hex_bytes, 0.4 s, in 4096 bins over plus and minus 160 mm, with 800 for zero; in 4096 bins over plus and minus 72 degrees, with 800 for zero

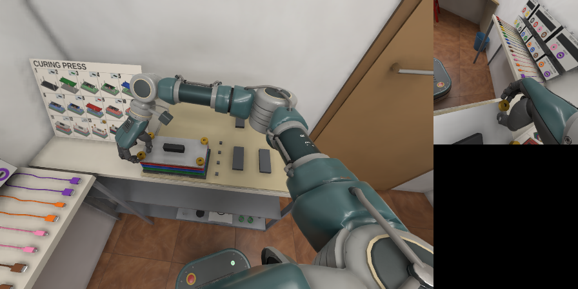R -245 462 303, 0 100 1, -74 0 -68, 30, tips 15 24 124, 24 70 126, 6 69 125, -10 40 66, -21 39 59. Base. Head -17 53. Camera 569, 0 80 59, 100 0 0

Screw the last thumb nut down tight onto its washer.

7ED8158127FE80F26DCAD80D83B8008007C08007FF7D97F7800800800800800800800800800800800
